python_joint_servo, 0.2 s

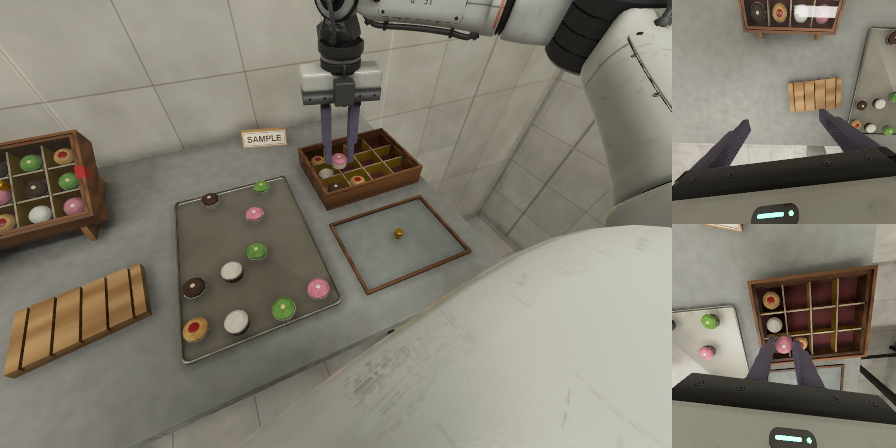R joints 110 48 -107 83 -76 90 58, 521 -305 84, 0 1 -100, -41 -91 -1, 33. L joints 129 45 -113 85 -64 98 -144, 484 289 202, 0 0 -100, 0 -100 0, 128. Torso joints 284. Head -33 49. Camera 135 -43 410, 55 -36 -76, -55 -84 0
right.servo_j([1.922, 0.831, -1.868, 1.457, -1.326, 1.563, 1.014])
right.gripper.move(0.033)
left.servo_j([2.253, 0.792, -1.975, 1.483, -1.118, 1.717, -2.513])
left.gripper.move(0.128)
torso.move(0.284)
head.move(-0.583, 0.858)

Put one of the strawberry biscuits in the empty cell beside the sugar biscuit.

right.servo_j([1.891, 0.836, -1.873, 1.352, -1.351, 1.556, 0.906])
right.gripper.move(0.032)
